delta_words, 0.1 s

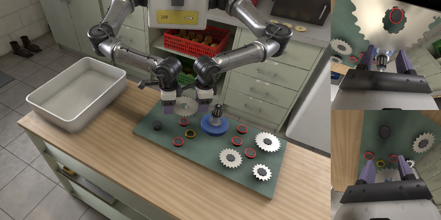R 10 656 656, -1 100 0, -5 0 100, 56. L 147 655 664, 1 100 0, -6 0 100, 56. Base. Camera 813, 0 72 69, 100 0 0

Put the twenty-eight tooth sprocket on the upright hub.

R right 54 up 19 away 5 cw 1 close 1 L right 45 up 18 cw 2 tipleft 1 close 1
